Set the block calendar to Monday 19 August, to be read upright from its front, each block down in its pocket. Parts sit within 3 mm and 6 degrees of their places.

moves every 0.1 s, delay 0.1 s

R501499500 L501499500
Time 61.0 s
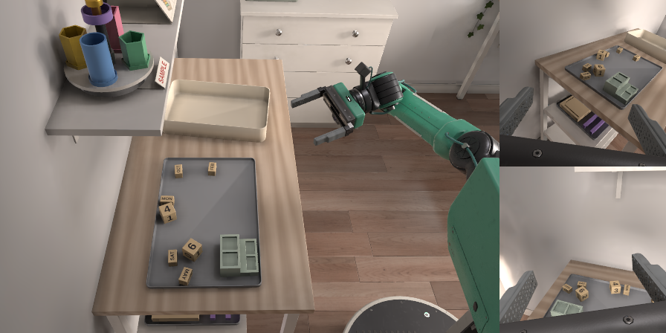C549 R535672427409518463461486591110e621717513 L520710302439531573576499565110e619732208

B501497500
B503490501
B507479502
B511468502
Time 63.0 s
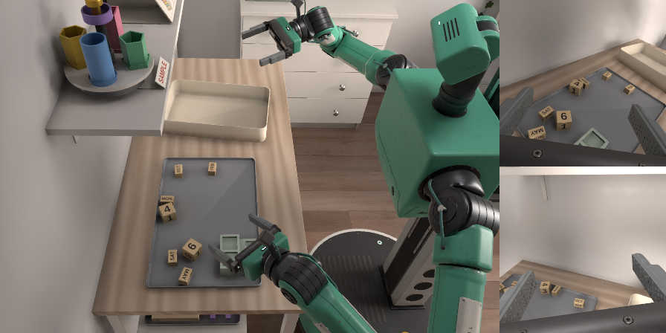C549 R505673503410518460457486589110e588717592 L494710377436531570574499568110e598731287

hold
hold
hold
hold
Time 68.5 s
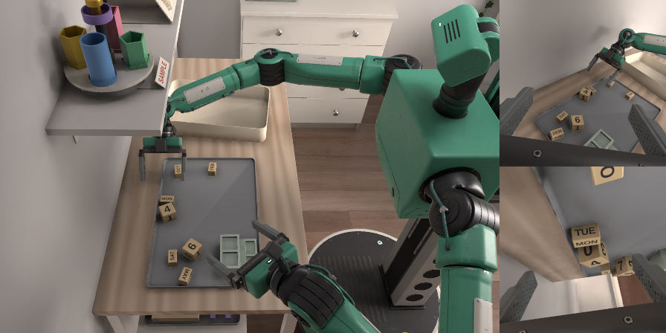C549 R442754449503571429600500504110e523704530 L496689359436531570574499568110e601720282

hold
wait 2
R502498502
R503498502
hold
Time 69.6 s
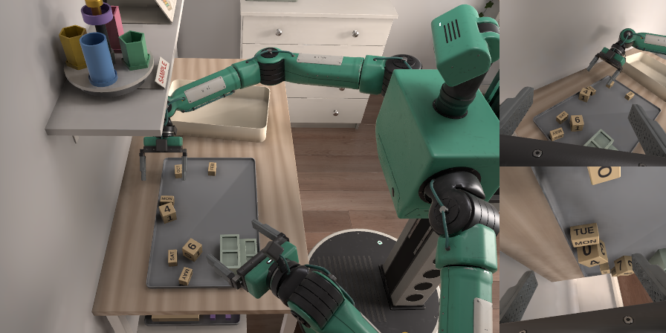C549 R443754449503571430600500503100e523704531 L496689359436531571574499568110e601720282

R505520490500502500500
R503522488
R501520488
R501516492
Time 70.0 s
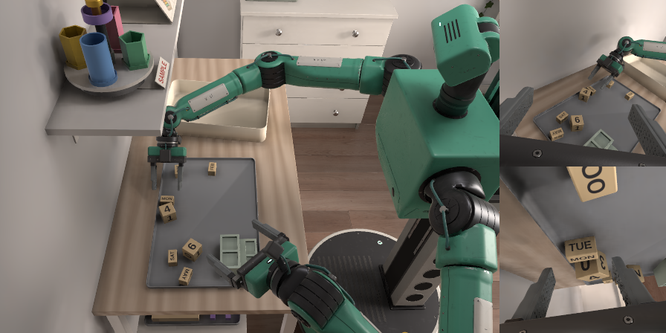C549 R444762445500571430600500500066e524708530 L496689359436531570574499568110e601720282

R501510495
hold
hold
hold
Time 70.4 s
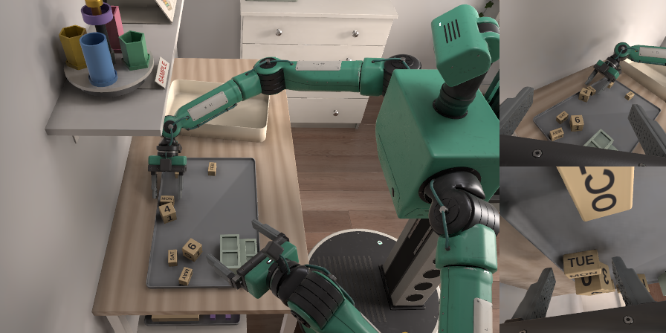C549 R444767442500571430600500500066e523710527 L496689359436531570574499568110e601720282

R501499501500501500460 L501499501500500500460
R501499501500500500460 L501499501500500500460
R501499501500500501460 L501499501500500500460
R501499500499500501490 L502499501500500500463
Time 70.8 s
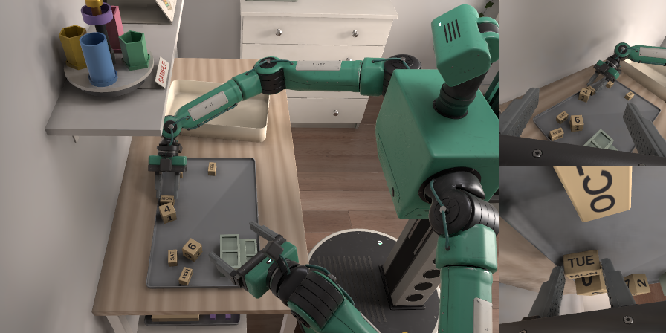C549 R444767442500571430600500500039e523710527 L495689359436531571574499568087e601720282

R502499501500500500490 L502499501
R502499501500500500490
R501496501500500500500 L500500501500498499500
R501491501 L500502501500495497500
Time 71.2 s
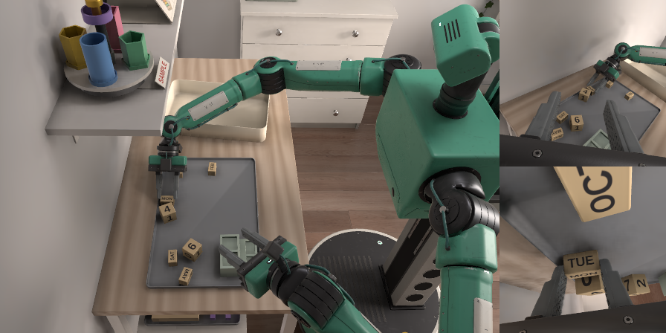C549 R444767442500571429600500500039e523710528 L496689359436531571574498568050e601720282

R501481501 L499504502499491494500
R502471501 L497508503499488491500
R502466501501499500500 L494512505499487489500
R502469500502497502500 L492517507499486489500
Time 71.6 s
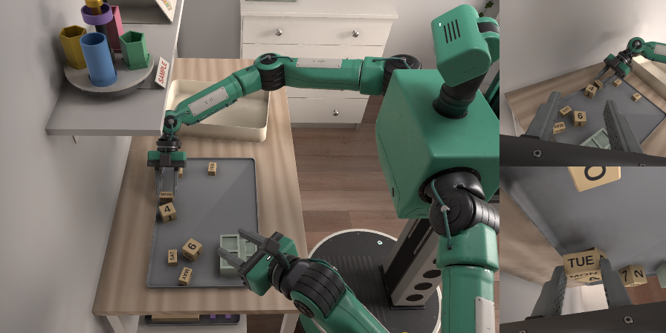C549 R444760442500571430600500500039e523707529 L494692359431537562565493576050e601716281

R503477498505495505500 L490520509499486489500
R506488497508492508500 L490522510500486489500
R510495495510489510500 L490523511500486489500
R512498493511488511500 L490523511499485489500
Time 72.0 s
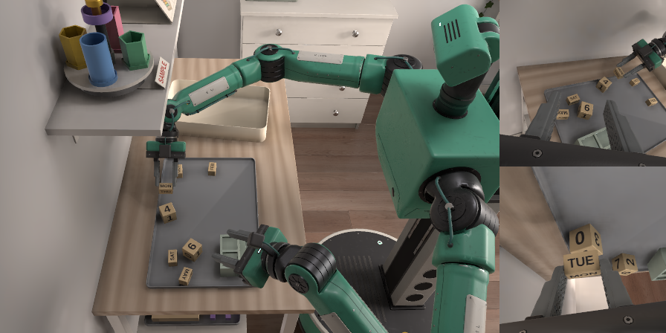C549 R445751441500576435600507507039e522699530 L490701362427549548546483587050e592718283

R514499491511489511500 L490522511499485489500
R517500488512489511500 L490522511499486489500
R520499485512489510500 L491522511499486489500
R523498482511489510500 L492521510499486489500
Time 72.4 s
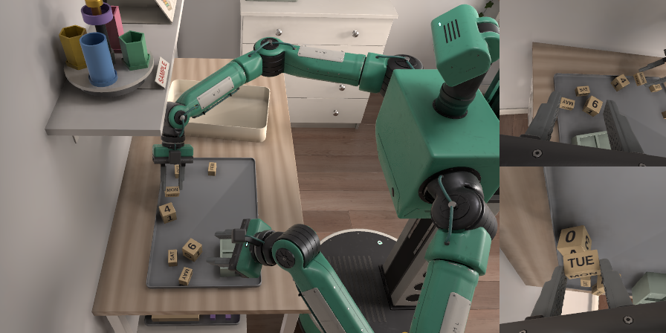C549 R451751437496585447594520526039e522693529 L485711366427561532523478595050e580723290

R526498479511489511500 L494518508499486489500
R529499478511488511500 L496514507499486489500
R530498476511488511500 L498510505499487490500
R530497475511489511500 L499507503499489492500
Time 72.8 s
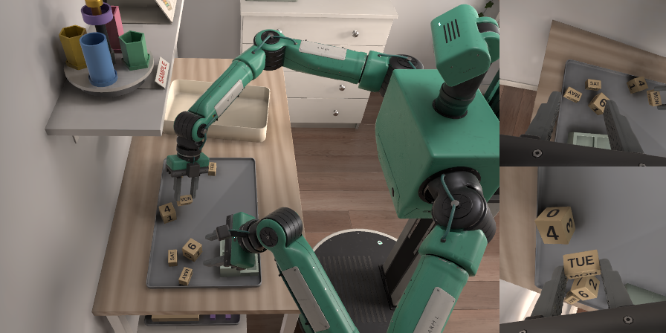C549 R462751429489591460584530545039e521685526 L481719369433573517499477597050e568726298

R530497474511489511500e496477477 L500504501499493495500
R531497474511489510500 L501500501500497498500
R531497474512489510500
R530497475512489511500
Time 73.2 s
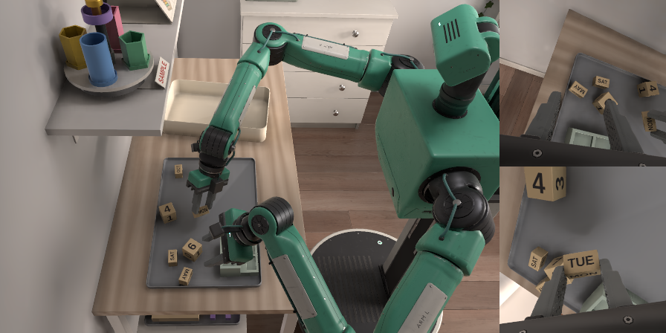C549 R475750419479594472569534563039e520675518 L481721370438578509487478597050e563726302

R530497475511489511500
R530497475511489511500
R530497474511489510500 L501499501
R530497474511488510500
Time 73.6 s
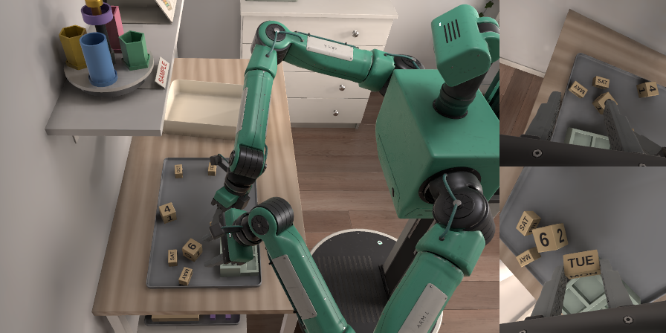C549 R488749408467593483552533579039e520667504 L481721370438578510487478597050e563726302

R529497475511488511500e505483458
R527497477511489511500
R524496479511489511500
R522496482511489511500
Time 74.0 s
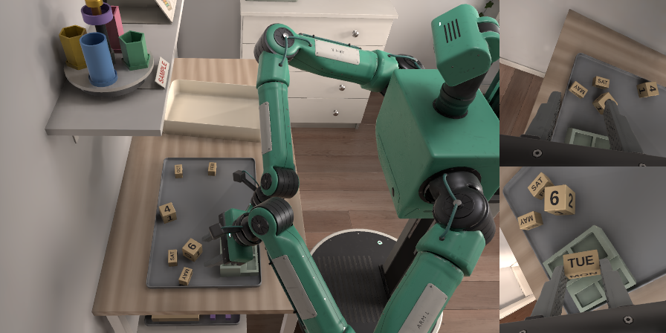C549 R500748398454588491532526591039e523659487 L481721370438578510487478597050e563726302

R518496485511489511500
R516497487511489511500
R513497489511489511500
R509497492511489511500e506501478
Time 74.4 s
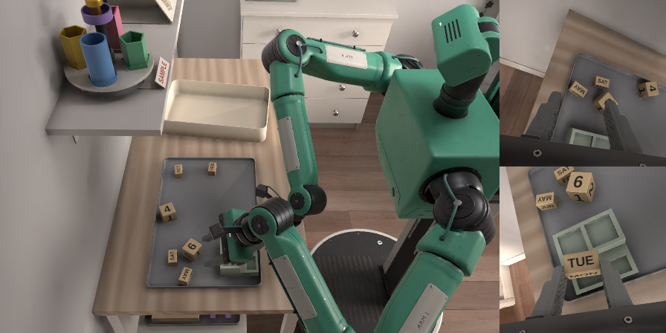C549 R508747391441581495513515598039e528655472 L481721370438578510487478597050e563726302

R506501495510490510500e499514487
R504508497508492507500e494524493
R502517499505495505500e490533498
R501525500e487543502
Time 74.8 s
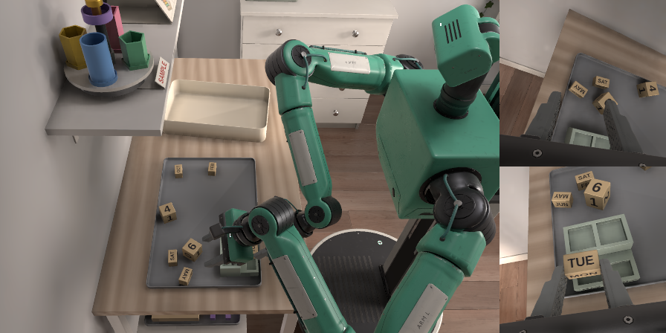C549 R511748388431572497497501600039e529658466 L481721370438578510487478597050e563726302

R501525501e488543504
R501518501e492533504
R501510501e496520502
hold
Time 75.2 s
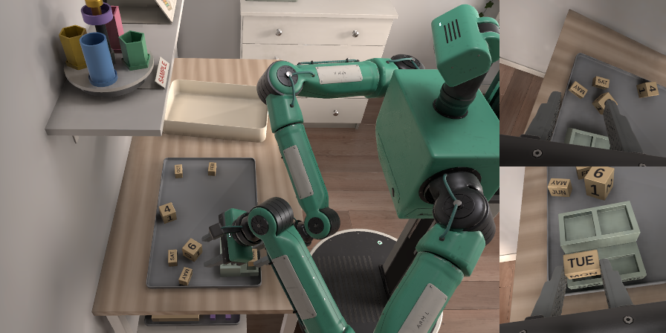C549 R511758388429570497495500600039e524674467 L480721370438578510487478597050e563726302

hold
hold
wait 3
L501499502
hold
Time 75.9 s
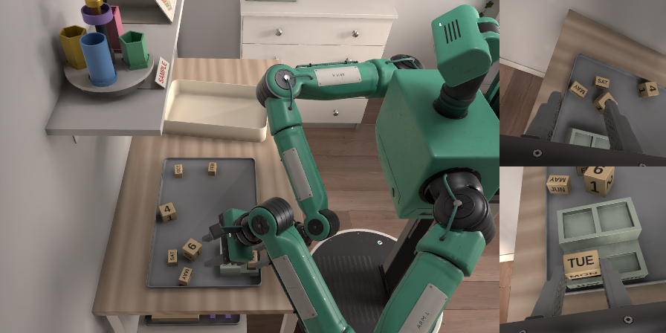C549 R511759388429570497495500600039e524676467 L481721370438578510487478597050e563726302

hold
L501498501
hold
R501500501
R500503502500500501500
R500506503
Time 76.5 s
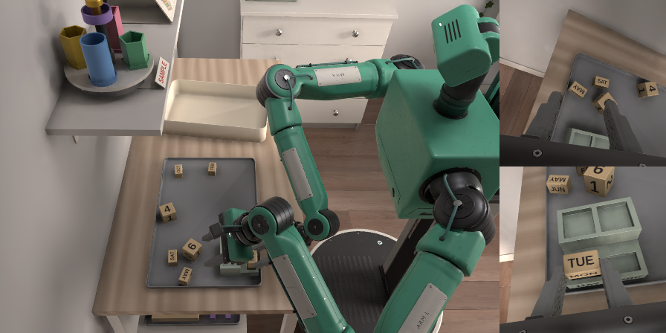C549 R511759388429570497495500600039e524676467 L481721370438578510487478597050e563726302

R500507502500500501500
R501506502
R501505501
R501505501
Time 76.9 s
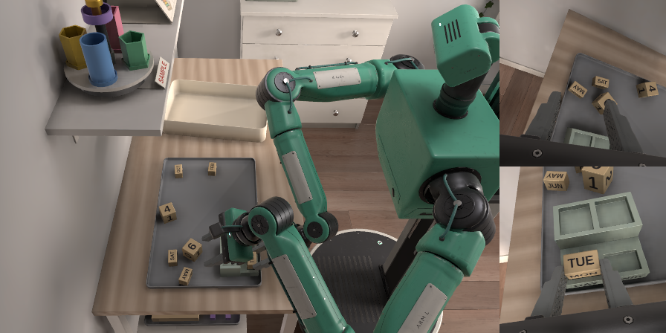C549 R511762388428570497495500600039e524678467 L481721370438578510487478597050e563726302

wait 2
R501499501
hold
R501499501500500500527
hold
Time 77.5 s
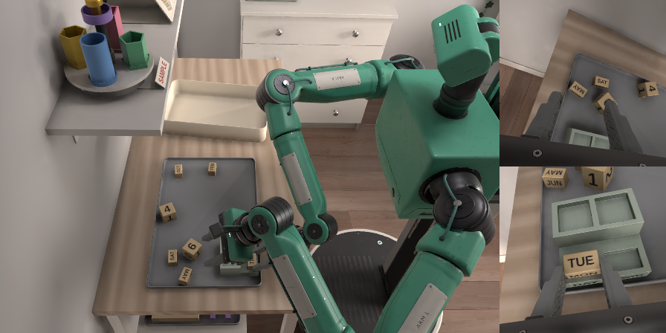C549 R511764388428570497495500600039e524679466 L481721370438578510487478597050e563726302

hold
hold
hold
hold
R504495501 L500500501499496500500
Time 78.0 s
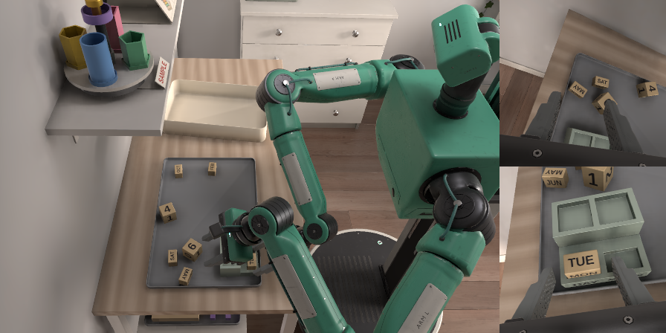C549 R511764388428570497495500600066e524679466 L481721370438578510487478597050e563726302

R507489501 L500502501498491500500
R512480502 L498505503497487499500
R517473504 L496508504497484499500
R521473513 L494512506497482499500e483497516
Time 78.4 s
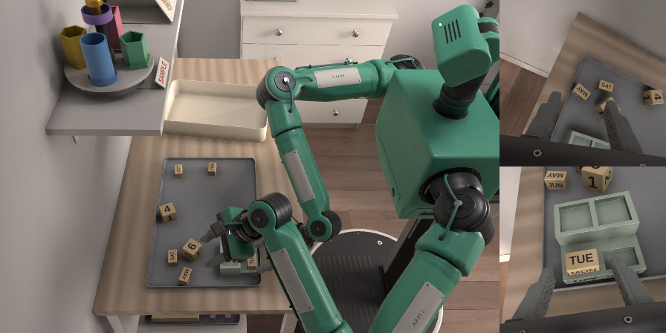C549 R513760389428570497495500600066e524676467 L480723370438579501476480595050e560726305

R524476524 L493516508496482499500e482491514
R526482536e498482522 L491518509496482499500e481487514
R526487545e497484527 L491521511497483498500e480486516
R525490550e497486531 L490522512497483498500e479483518
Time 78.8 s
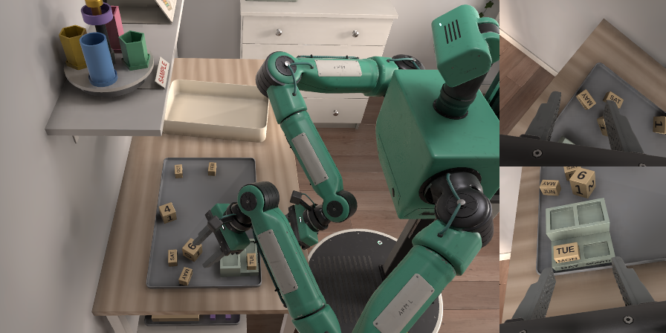C549 R522750398428570496495500600066e523669473 L476730373442579481451485586050e552723311

R526491550e498489531 L490523512496482499500e479484521
R525491549e499490530 L490523512496482499500e479485523
R523492545e500492528 L491522512497483499500e480485525
R518494534 L491522511497483499500e480485527
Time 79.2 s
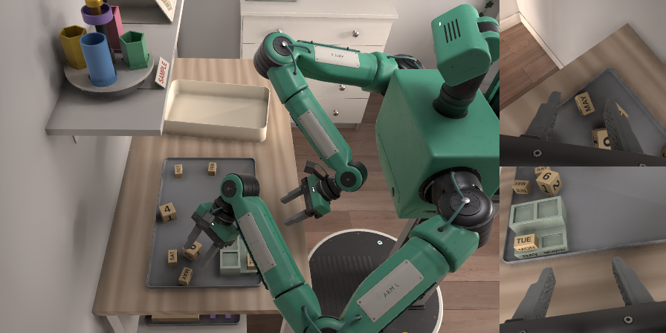C549 R532745419428569496494500600066e522663486 L471740377452579463430491571050e543716319

R512496522 L491522511497483499500e480486530
R506498511 L492520511497483499500e482489531
L494517509497482498500e484490531
L496513507497482498500e486492531
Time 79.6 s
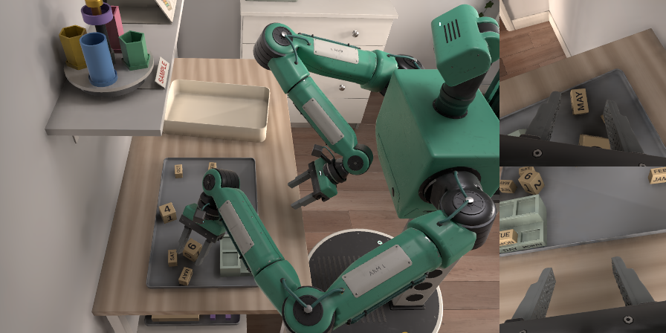C549 R537744430428570496495500600066e522661492 L467750382465578448414495551050e534711331

L498509506497483499500e488492528
L500506504497486499500e491490522
L500503502498490500500e493489516
L501500501499494500500
